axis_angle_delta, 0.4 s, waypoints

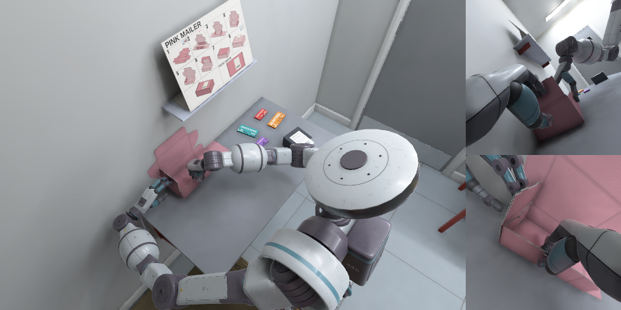R 702 -4 899, -2 2 -100, 100 4 -2, 0, tips 23 46 153, 31 63 154, 7 64 153. L 756 158 947, 8 -85 -51, -5 51 -86, 57, tips 22 -19 153, 30 -96 155, 6 -97 155. Base. Camera -15 449 2212, 41 -42 -81, -76 -65 -5

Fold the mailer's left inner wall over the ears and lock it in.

right position: 0.5 0.0 0.1; rotation: 0.31 -0.95 0.09 0.2; thumb: 0.2 3.2 -1.4; index: -0.3 -1.5 -0.7; middle: 0.0 -0.3 -0.1
left position: 0.2 0.0 -0.2; rotation: -0.37 0.81 -0.45 0.2; gripper: 5.7; thumb: 0.0 0.0 0.0; index: -0.1 -0.1 -0.1; middle: 0.0 0.0 0.0
base: 0.0 0.0 0.0
